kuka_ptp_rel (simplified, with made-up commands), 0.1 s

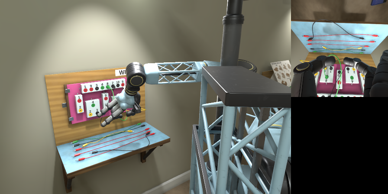R joints -85 68 99 110 -94 79 -19, -497 469 951, -32 39 -86, -77 -64 0, 21, tips 0 -23 158, 30 125 157, 0 21 161, -30 125 157. Torso joints 336. Base. Camera -245 -458 1342, -14 95 -29, 99 14 -1

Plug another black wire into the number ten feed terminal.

PTP_REL {A1 0.86, A2 0.33, A3 -0.29, A4 0.63, A5 -0.80, A6 0.55, A7 1.87}
GRIP(21.2)
